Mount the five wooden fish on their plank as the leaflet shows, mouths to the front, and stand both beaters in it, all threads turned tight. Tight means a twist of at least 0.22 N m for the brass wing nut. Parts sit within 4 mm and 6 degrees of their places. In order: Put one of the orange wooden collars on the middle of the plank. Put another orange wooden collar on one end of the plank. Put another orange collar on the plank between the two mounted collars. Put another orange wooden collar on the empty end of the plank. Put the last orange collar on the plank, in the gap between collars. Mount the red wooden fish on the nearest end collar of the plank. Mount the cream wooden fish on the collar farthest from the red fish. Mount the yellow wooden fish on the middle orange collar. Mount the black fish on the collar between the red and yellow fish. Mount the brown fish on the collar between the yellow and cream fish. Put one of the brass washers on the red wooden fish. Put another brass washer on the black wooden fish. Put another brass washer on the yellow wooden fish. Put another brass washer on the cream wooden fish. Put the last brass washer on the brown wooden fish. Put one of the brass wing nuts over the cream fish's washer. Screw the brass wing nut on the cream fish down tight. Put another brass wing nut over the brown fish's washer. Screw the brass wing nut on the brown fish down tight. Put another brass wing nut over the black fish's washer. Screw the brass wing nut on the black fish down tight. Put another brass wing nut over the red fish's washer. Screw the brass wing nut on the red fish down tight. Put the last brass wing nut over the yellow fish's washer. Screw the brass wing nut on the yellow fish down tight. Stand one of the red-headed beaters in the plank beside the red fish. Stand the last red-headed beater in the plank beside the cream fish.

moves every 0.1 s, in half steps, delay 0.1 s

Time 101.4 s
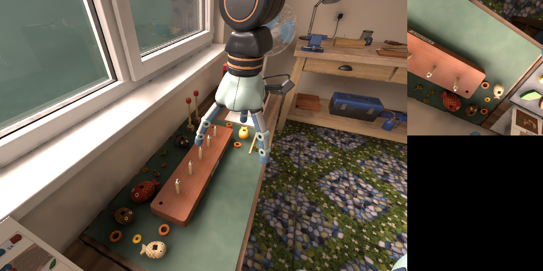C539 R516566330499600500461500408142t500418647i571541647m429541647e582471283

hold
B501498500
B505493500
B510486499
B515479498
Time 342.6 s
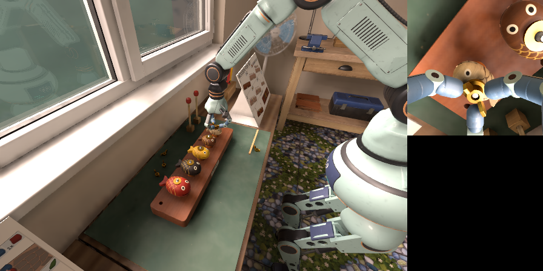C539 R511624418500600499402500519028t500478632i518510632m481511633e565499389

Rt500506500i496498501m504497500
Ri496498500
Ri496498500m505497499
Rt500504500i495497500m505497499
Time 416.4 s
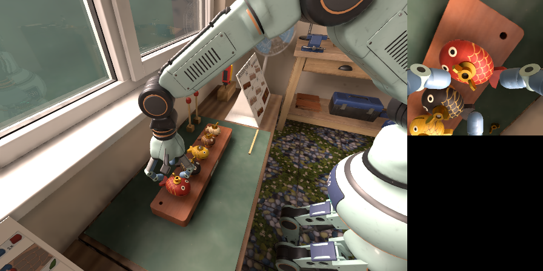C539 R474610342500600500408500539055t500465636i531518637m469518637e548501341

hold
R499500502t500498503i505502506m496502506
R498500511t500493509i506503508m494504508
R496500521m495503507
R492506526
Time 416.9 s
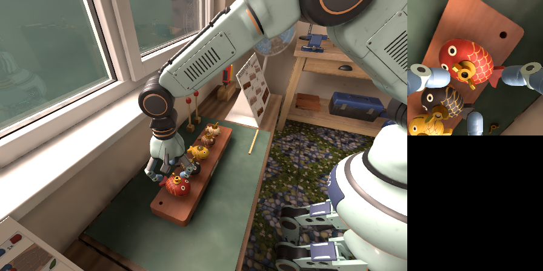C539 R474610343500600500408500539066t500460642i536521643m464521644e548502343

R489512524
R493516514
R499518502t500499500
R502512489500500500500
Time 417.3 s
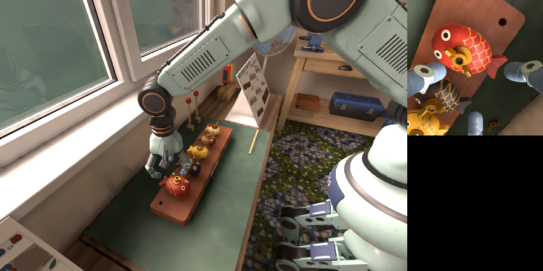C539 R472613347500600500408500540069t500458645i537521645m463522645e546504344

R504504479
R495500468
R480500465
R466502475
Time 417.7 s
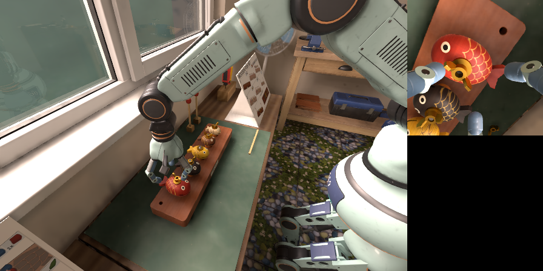C539 R472614342500600500408500539070t500457646i537521645m463522645e545506341

R459502489t500501500
R460502509
R468502527
R482500538t500504499
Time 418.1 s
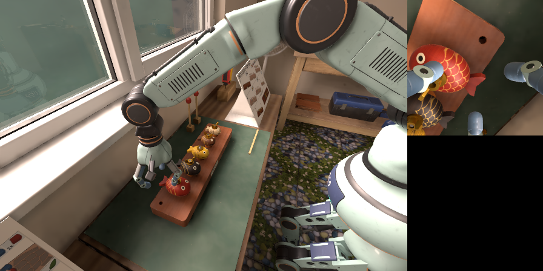C539 R464614341500600500408500539071t500454646i537521645m463522645e541513341

R500500543
R518500538t500505499
R534500528t500503500
R544502510
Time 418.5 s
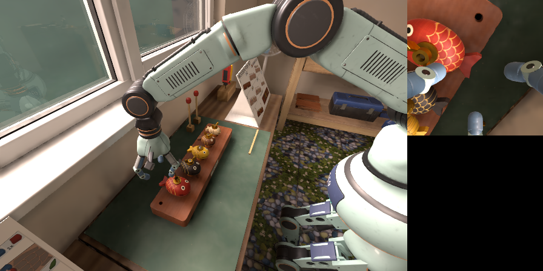C539 R465614349500600500408500540068t500460645i537521645m463522645e543510345

R543500490t500498501
R532500471t500496501
R518500459t500495501
R499502458t500494501
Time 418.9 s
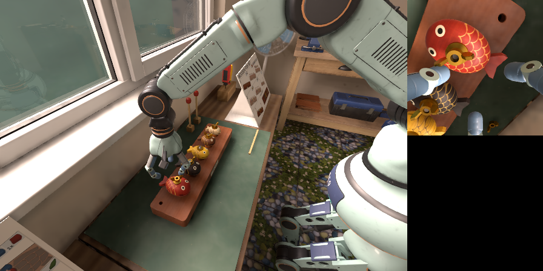C539 R472614346500600500408500540067t500461645i537521645m463522645e546505343

R481500461
R466500475t500497500
R460502492t500499500
R458502513
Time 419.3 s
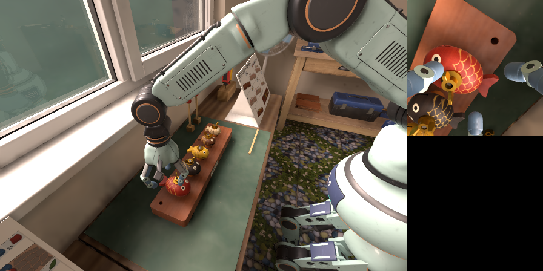C539 R468614340500600500408500539072t500454646i537521645m463522645e543510340

R467502528t500503500
R483500539t500504499
R502500544t500505499
R519500539t500506499
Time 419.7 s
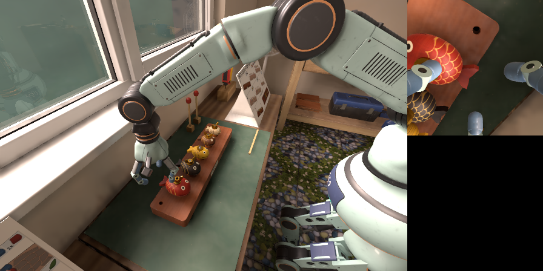C539 R462614346500600500408500540072t500454646i537521645m463522645e541514344

R535500526t500504500
R543500507
R542500487
R532502471t500497500
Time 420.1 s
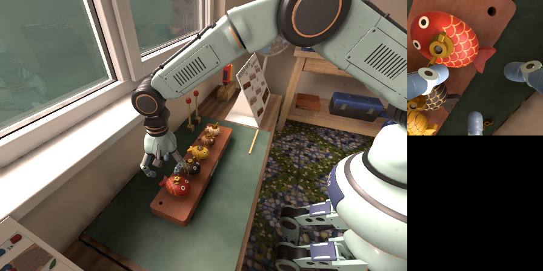C539 R470614350499600500408500540067t500461645i537521645m463522645e545506345

R517502461
R497500457t500495501
R480500462t500495501
R465502477t500496501
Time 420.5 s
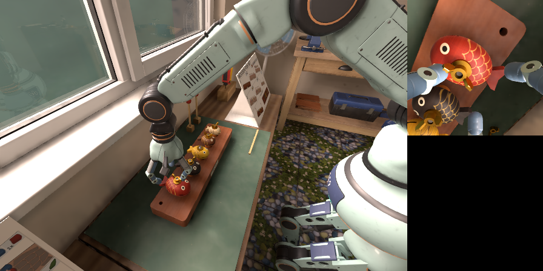C539 R472614342500600500408500539069t500458645i537521645m463522645e545506341

R457502493
R458500513t500501500
R467500531t500503499
R485500540t500504499
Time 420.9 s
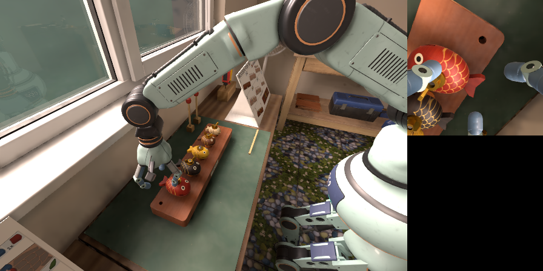C539 R463615342500600500408500539073t500452646i537521645m463522645e541514342

R504502544t500506499
R522500536
R537500524t500504500
R543500507
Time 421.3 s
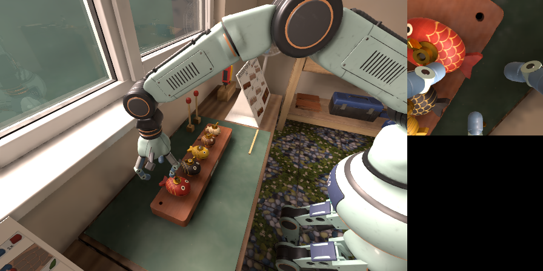C539 R465615349500600500408500540068t500459645i537521645m463522645e543510345

R542500487t500499500
R530500470t500497500
R515500460t500495501
R495502458t500495501
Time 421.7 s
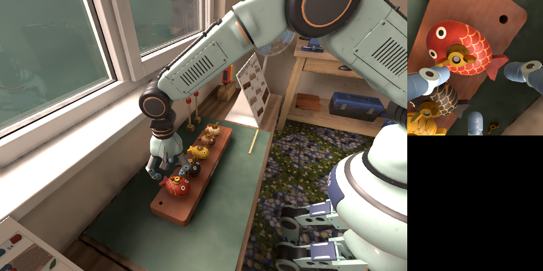C539 R473615346500600500408500540067t500461645i537521645m463522645e546505343

R478502461t500495501
R464502478t500497500
R457500495
R461500515
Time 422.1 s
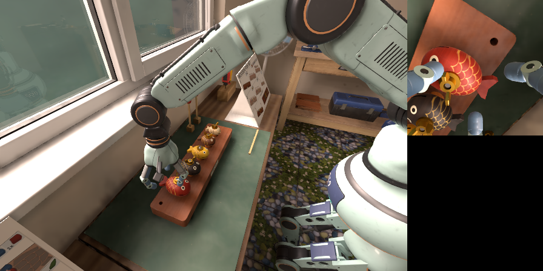C539 R467615340500600500408500539072t500454646i537521645m463522645e542511340

R468500527t500503500i495497493m505497493
R478492522t500504500i490494487m510494487
R492482509500494500500i490495488m510494488
R519480496500466500500t500506498i500500501m500500501
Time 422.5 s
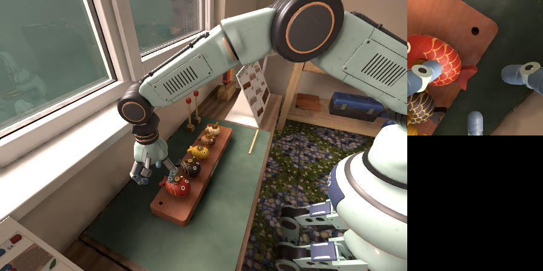C539 R461614344500600500408500539059t500455646i529517637m471517637e540514342

R547484491500436500500t500510495i499500503m501499503
R562496491500422500500t500512493i495497500m505497500
R560506490500424500500t500511493i491495495m509495495
R547508491498438499500t500498497i500500495m500500495
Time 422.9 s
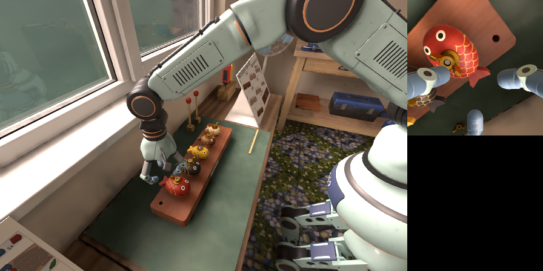C539 R471612342499600500400499493046t500467640i526515636m474515637e547503341

R533506493499454497500t500498496i501500497m499501497
R518504498501476498500t500498495
Rt500503495
Rt500504497
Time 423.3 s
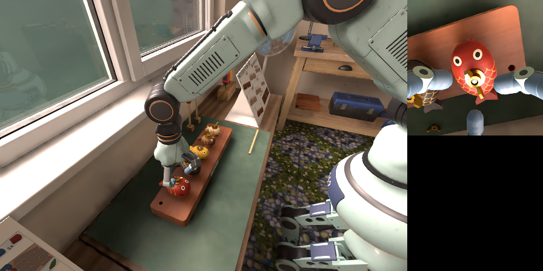C539 R477613341500600500406500466045t500467634i525514632m475515633e549500341

Rt500500501i498499500m502499500
R500502500t500503500i496498500m504497500
R502506501t500508500
R502512501498502499500i496498500m504497500
R500518500t500505497i491495496m509495496
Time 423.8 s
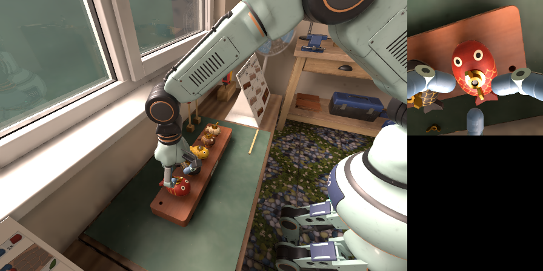C539 R477614341500600500406500466035t500474633i522512632m478512633e548501341

R500522500t500502499i498499500m502499500
R500522500t500504497i493496496m508496496
R500518500t500501501i503502502m497502502
R500512500
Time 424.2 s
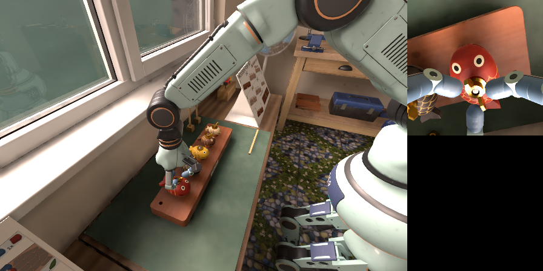C539 R478618341501600499406501467023t500479631i516509630m484509630e546504341

hold
Rt500499501
R500500500t500505500i496498500m504498500
Rt500505500i496498500
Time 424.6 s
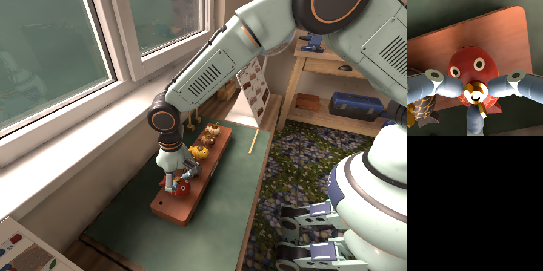C539 R478619341501600499406500467029t500478632i520511632m480511633e546504341

Rt500505500i496498500
Rt500504500i496498500m504497500
Rt500498500i496498500m504497500
Ri496497500m504498500
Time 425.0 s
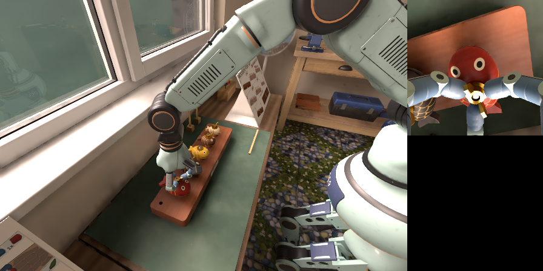C539 R478619341501600499406500467018t500484633i515509632m485508633e546504342

Ri496497500m505498500
Ri501500500m505498499
Ri499500499m502500499
Rt500508496i490494493m511495492
Rt500515491i481489484m519490483
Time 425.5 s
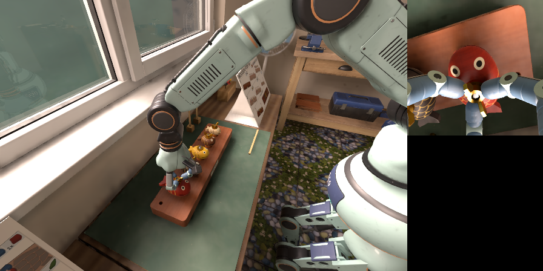C539 R477619341501600499406500467016t500482632i513507632m487506633e546504342

Rt500519487i476486477m525487476
Rt500516489
Rt500514490
Ri476486478m524490477
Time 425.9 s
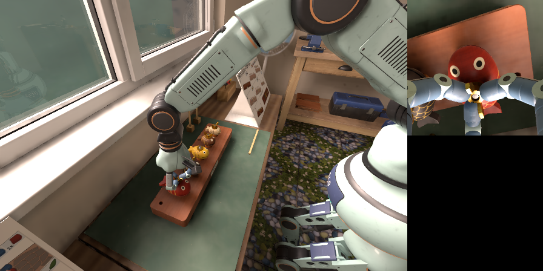C539 R477620341501600499406500467011t500486630i512507632m488504632e546504342

hold
Ri476486477
R501498498502506501500
R501498498502532501500
R499498497500562500500
R499498497500586500500m525491476
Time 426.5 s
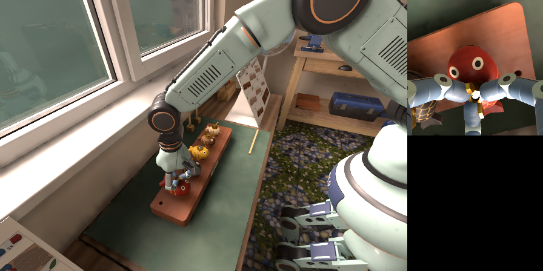C539 R477620341500600500402500483011t500486630i512507632m488504632e546504342

R499498497502602501500
R497498498502610501500
R497498498502612501500
R494498498502612501500
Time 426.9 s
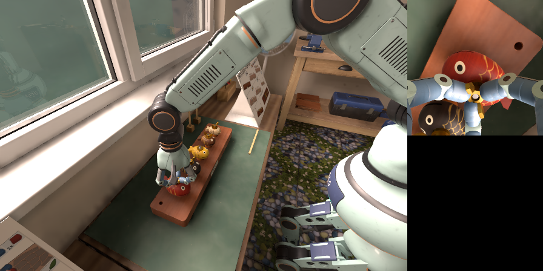C539 R477620341500600499417500556011t500486630i512507632m488504632e546504341

R494498498502608501500
R493498500502592501500m526492476
R493498500500574500500
R493498500500558500500
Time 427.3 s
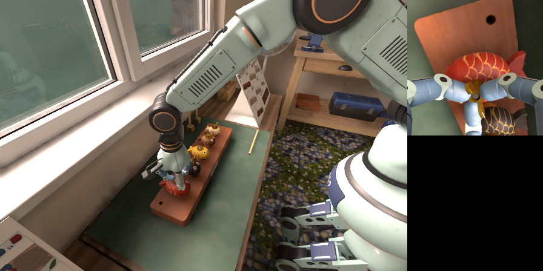C539 R478620341500600500475500597011t500486630i513507632m488504632e546504342

R492498502502548501500
R492498502502544501500
R492498502500542500500
R492498502500532500500
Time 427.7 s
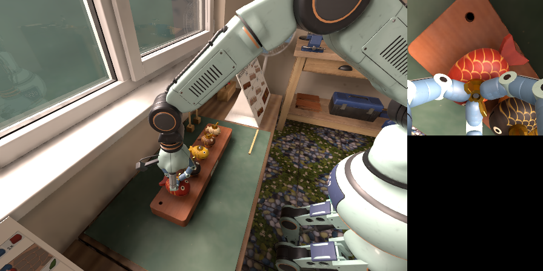C539 R478620341500600500510500599011t500486631i514506632m490506633e546504341

R492498502502522501500
R492498502502518501500i473489477m523490477
R492498502500516500500
R493498503500516500500
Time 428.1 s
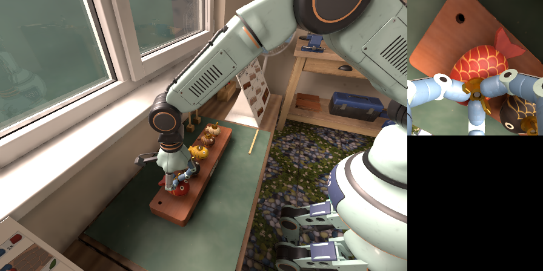C539 R477620341499600500526500597012t500486631i516506632m492507633e546504341

R493498503500516500500t500514489i473488477m520486477
R492498504500516500500
R492498504500516500500
R493498503500516500500
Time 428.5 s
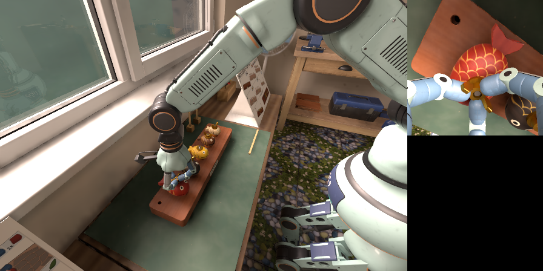C539 R477620341500600500536500593011t500486631i517504632m493507632e546504341

R493498503500514500500
R493498503500514500500
R492498502500516500500
R493498503500516500500i470491476m517487479
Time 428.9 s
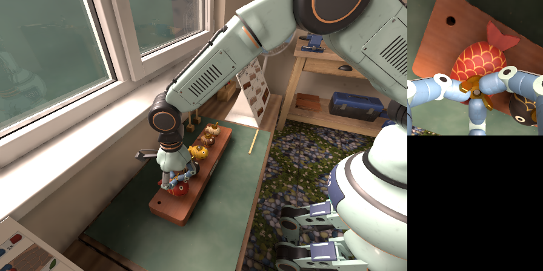C539 R477620341500600500545500589011t500486631i518503632m494507632e546504341

R493498503500516500500
R493498503500516500500
R492498504500516500500
R492500504500516500500
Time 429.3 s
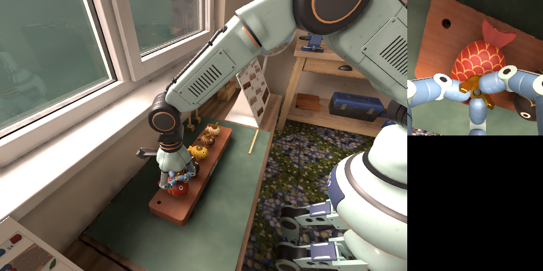C539 R477620341500600500554500584011t500486631i518503633m494507631e546504341

R499500502500500500500
Rt500514488i469492476m516487481
hold
hold
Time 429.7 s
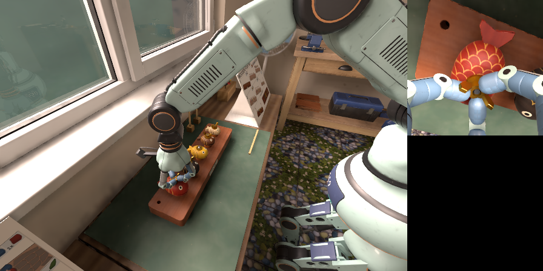C539 R477620341499600500555500584011t500486631i518503633m494506631e546504341

hold
Rt500514489i470491476m516488482
Rt500507495i484495491m508493493
R500500500t500499500i499500500m501500500
Rt500498500i502501500m498501500
Rt500496500i504502500m496503500
Rt500494500i502505499m490505500
Rt500494501i501505499m490504501
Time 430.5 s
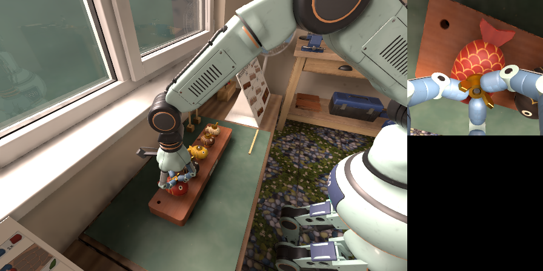C539 R477619341500600500555500583017t500483631i521504633m492508631e546504341

Rt500494502i498505500m493502501
Rt500496502i497503500m496500501
hold
Ri498501500
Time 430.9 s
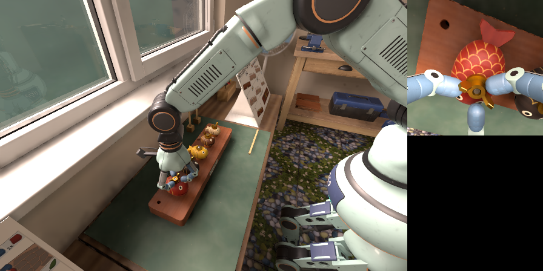C539 R477619341500600500555500583027t500477633i519509633m483510632e546504341

hold
hold
R498474503500492500500i501501500m499501500
R496450514501480503500
R487446542499464504500
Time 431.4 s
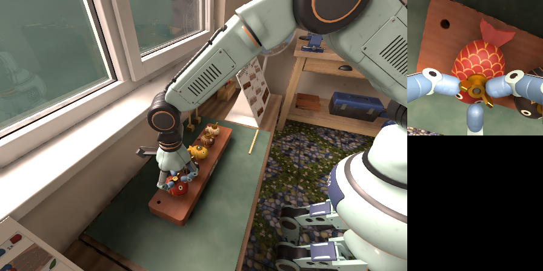C539 R477616341499600500551500586028t500475634i518510633m483510632e548501342

R474458571500448507500t500500499i502501500m497501500
R465486595503436507500t500501499
R462510607504432508500
R460526610504430508500
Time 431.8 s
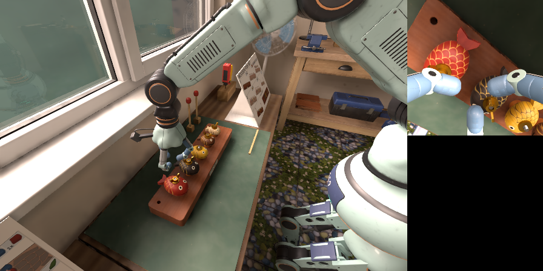C539 R471609358494600500512501599031t500476633i520511633m480511632e548503351

R460534610506428509500
R460544606508428510500
R462554600508428510500
R462564593509430511500
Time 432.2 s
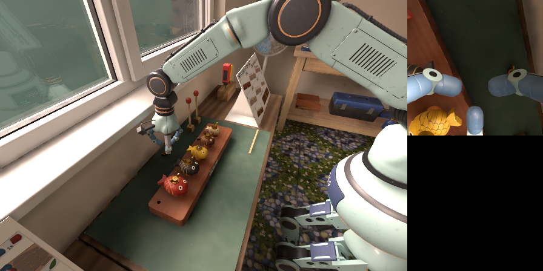C539 R462618382488599500459496591031t500477632i520512633m479511632e543518362

R463574584509432511500
R470572555509444508500
R481564525508460506500
R490536508507480504500
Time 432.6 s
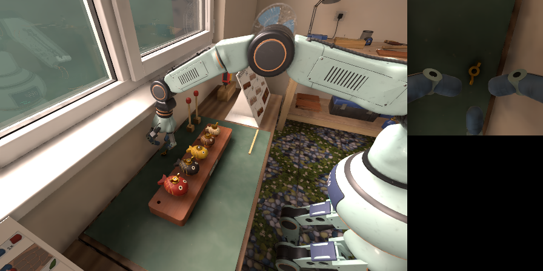C539 R455633397483598499424487563031t500477632i520512633m479511632e539536369

R497512501502494504500
hold
hold
R502520494509498497500
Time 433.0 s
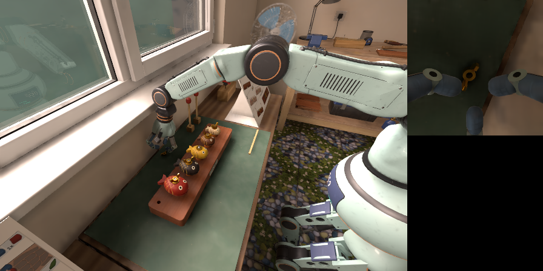C539 R454635398481598500421485559031t500477632i520512633m479511632e539537369

R504538491517498497500
R502546494513498499500
R497540501
R496526502
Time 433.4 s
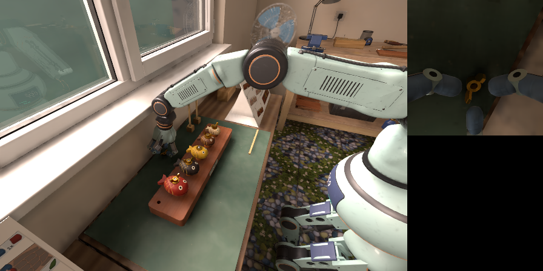C539 R454643397482598507419481556031t500477632i520512633m479511632e537542367

hold
hold
Rt500505501i496498500m504498500
R500502500
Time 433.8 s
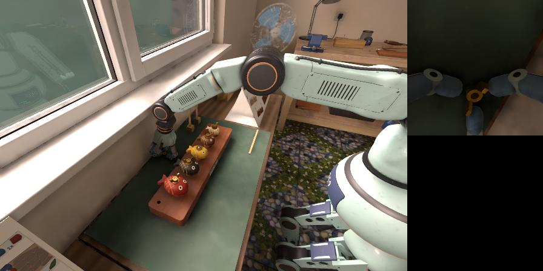C539 R454645397482598507419481556029t500478632i520511633m480511632e537543367

Ri496498500m504498500
Rt500503500i496497500m504498500
Rt500503500i496497500m504498500
Rt500503500i496497500m504498500
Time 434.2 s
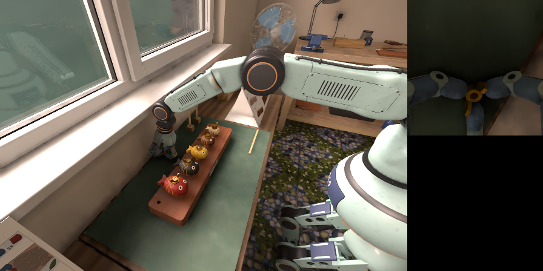C539 R454645397482598507419481556018t500483632i515508633m485509633e537543367

Rt500498500i495498500m504498500
Rt500498500i499500500m504497500
Rm505497499
hold
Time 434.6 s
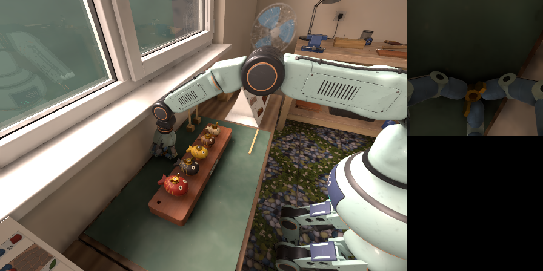C539 R454645397482598507419481556015t500482632i513508633m489507633e537543367

Rm502498500
Rt500502499i496497497m502499498
Rt500504498i492495495m504497496
Rt500506497i490494493m507496494
